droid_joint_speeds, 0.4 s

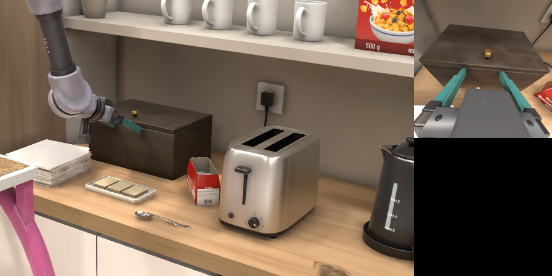R joints -91 46 -3 119 10 -52 17, 232 595 129, -1 86 -50, 100 2 0, 80. Camera 1316 -737 632, -50 81 -30, 85 53 4

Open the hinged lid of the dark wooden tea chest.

[0.03, -0.03, 0.04, 0.07, 0.15, -0.36, 0.06, 0.00]
